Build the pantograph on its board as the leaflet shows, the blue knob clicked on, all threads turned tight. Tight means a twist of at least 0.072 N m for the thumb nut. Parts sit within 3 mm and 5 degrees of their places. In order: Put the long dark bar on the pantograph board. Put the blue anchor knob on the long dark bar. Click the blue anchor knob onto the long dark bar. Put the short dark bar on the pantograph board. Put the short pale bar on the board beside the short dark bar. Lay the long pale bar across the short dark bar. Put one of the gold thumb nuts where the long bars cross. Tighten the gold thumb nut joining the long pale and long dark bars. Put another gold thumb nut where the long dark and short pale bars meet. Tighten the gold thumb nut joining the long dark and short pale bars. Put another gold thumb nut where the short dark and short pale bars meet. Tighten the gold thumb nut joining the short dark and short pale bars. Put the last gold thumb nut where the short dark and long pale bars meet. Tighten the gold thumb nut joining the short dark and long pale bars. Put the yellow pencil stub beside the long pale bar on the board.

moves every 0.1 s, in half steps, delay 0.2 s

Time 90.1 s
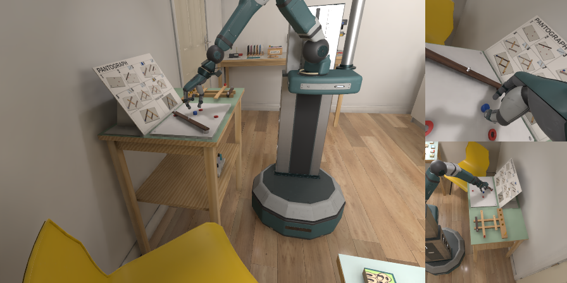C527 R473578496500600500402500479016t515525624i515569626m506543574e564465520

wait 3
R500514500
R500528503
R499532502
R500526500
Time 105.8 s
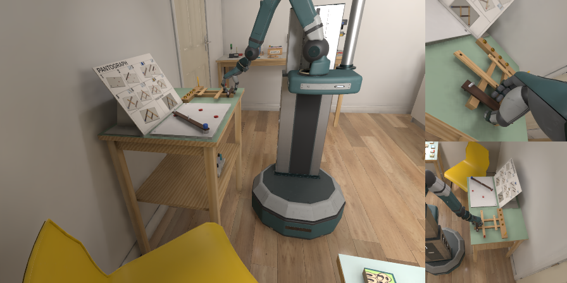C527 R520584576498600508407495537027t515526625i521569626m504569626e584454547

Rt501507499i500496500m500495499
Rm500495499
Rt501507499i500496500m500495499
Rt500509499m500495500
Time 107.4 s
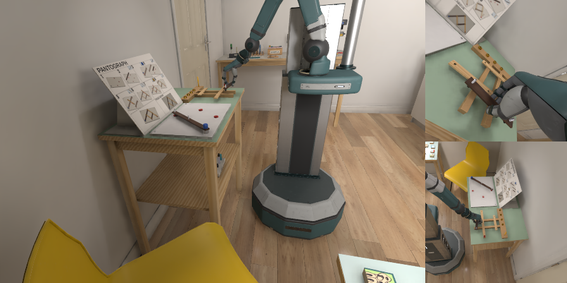C527 R520572576498600508407495537015t515534625i521565627m504564627e596450541

hold
hold
hold
hold
B497500500
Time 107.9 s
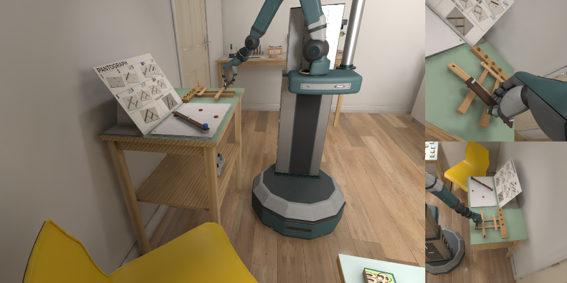C527 R520572576498600508407495537015t515534625i521565627m504564627e596450541

B488500500
B474500499
B461500499
B450500498
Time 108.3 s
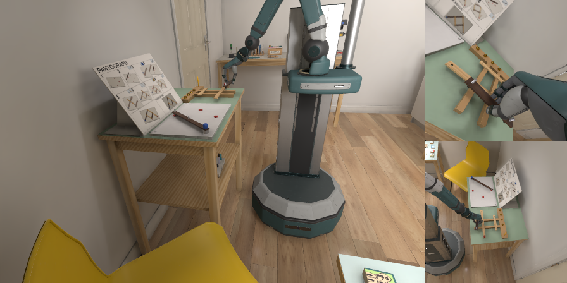C527 R522572583498600508407495537015t515534625i521565627m504564627e597450546

B443500498
B438500498
B436500498
B437500497
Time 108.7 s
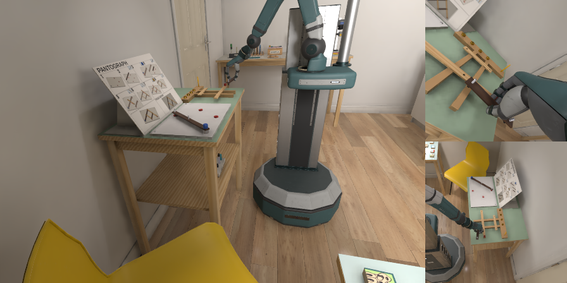C527 R528572607498600508407495538015t515534625i521565627m504564627e603450569

B442500497
B450500498
B460500499
B473500499
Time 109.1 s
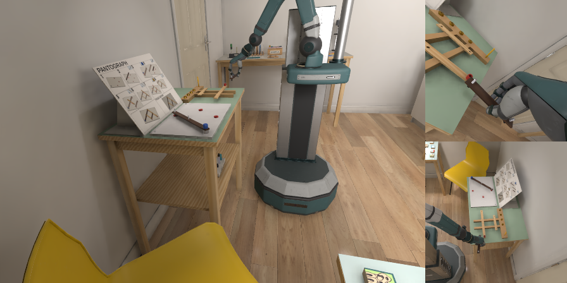C527 R534572629498600508408495538015t515534625i521565627m504564627e609450593

B487500500
hold
hold
hold
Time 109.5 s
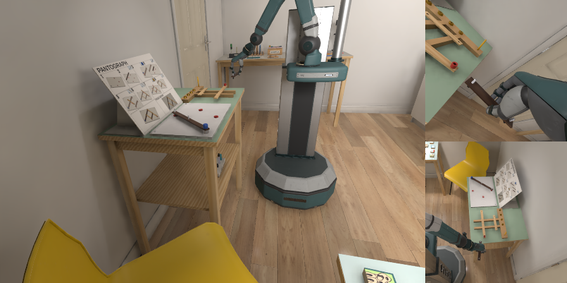C527 R536572636498600508408495538015t515534625i521565627m504564627e611450600

hold
hold
hold
hold
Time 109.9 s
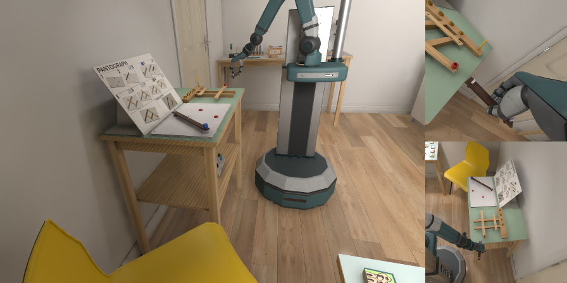C527 R536572636498600508408495538015t515534625i521565627m504564627e611450600

hold
R492496475500492500500
R482492446500484500500
R473492420500478500500
R467498405500474500500
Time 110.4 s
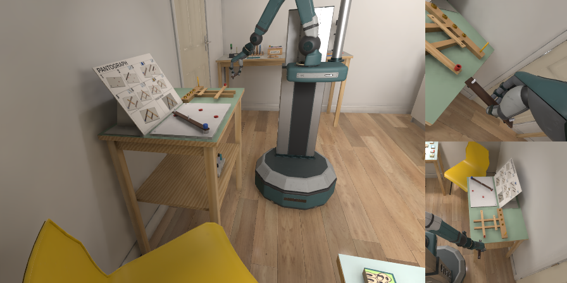C527 R534571631498600508406495533015t515534625i521565627m504564627e612449598

R464500395500472500500
R463500391499470502500
R462502389499470502500
R462502389499470502500
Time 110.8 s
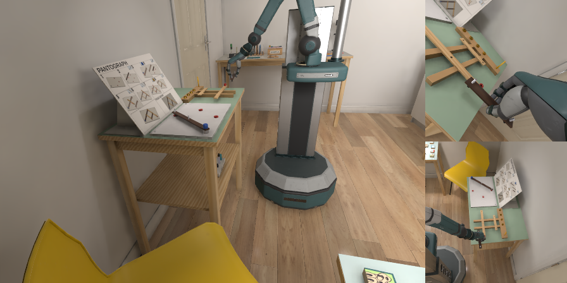C527 R526570608496600508401495511015t515534625i521565627m504564627e610449594

R462500389499472502500
R462500386497472500500
R464502387498472499500
R464502387500474500500
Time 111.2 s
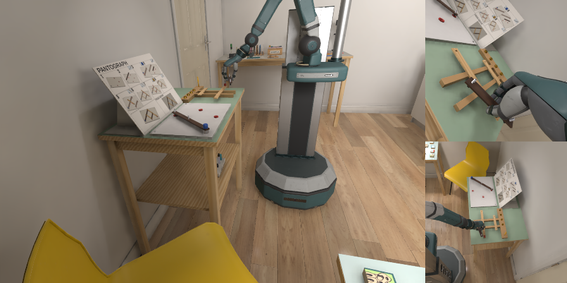C527 R519571588494600507400495493015t515534625i521565627m504564627e605450590

R464500387499474502500
R464500387499476502500
R462500389499478502500
R464502387499478502500
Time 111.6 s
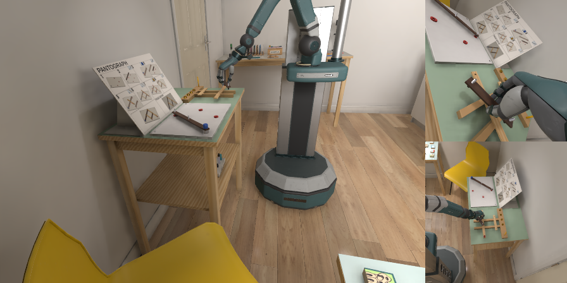C527 R512571566493600506404495474015t515534625i521565627m504564627e599453584

R465502388499480502500
R465500388499480502500
R464500390499482502500
R464500390499482502500
